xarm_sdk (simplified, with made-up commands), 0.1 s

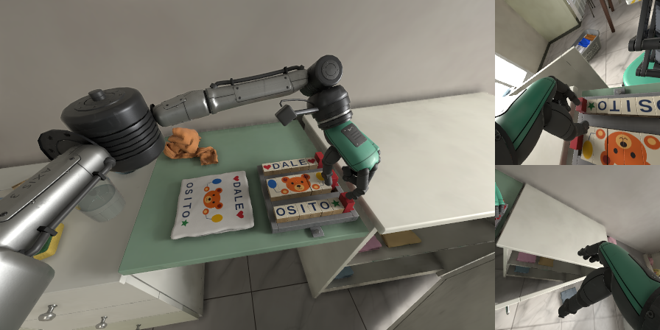R 351 -408 312, 0 0 -100, 100 0 0, 96, tips 15 -12 123, 21 106 124, 4 106 125, -13 107 122, -28 104 102. L 486 -86 64, -2 -3 -100, 62 78 -3, 20, tips 15 -21 124, 15 -69 124, 6 -43 74, -10 -40 66, -22 -39 60. Base. Head 15 28. Camera 209 23 377, 69 22 -69, 24 -97 -7
right.set_servo_cartesian([350.7, -407.7, 312.0, 179.9, 0.0, 90.0])
right.set_gripper_position(850)
right.move_thumb(14.9, -12.0, 123.1)
right.move_index(21.1, 105.6, 124.2)
right.move_middle(3.9, 106.3, 125.3)
right.move_ring(-12.5, 106.7, 121.6)
right.move_little(-28.2, 104.4, 102.2)
left.set_servo_cartesian([485.7, -85.6, 63.7, -178.2, 0.1, 141.4])
left.set_gripper_position(176)
left.move_thumb(15.2, -21.4, 124.2)
left.move_index(15.3, -69.3, 124.1)
left.move_middle(6.4, -43.3, 74.1)
left.move_ring(-10.3, -40.1, 66.2)
left.move_little(-21.7, -38.7, 59.7)
base.move(0.0, 0.0, 0.0)
head.move(14.6, 28.2)

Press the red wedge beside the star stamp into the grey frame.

right.set_servo_cartesian([353.1, -408.1, 311.9, 180.0, 0.0, 90.0])
left.set_servo_cartesian([488.5, -82.6, 50.4, -179.9, -0.3, 141.3])
left.set_gripper_position(248)
left.move_thumb(15.2, -15.4, 124.2)
left.move_index(15.3, -82.3, 126.1)
left.move_middle(6.4, -44.1, 74.2)
left.move_ring(-10.3, -40.2, 65.5)
left.move_little(-21.4, -38.6, 59.7)
base.move(0.0, -0.1, 0.0)
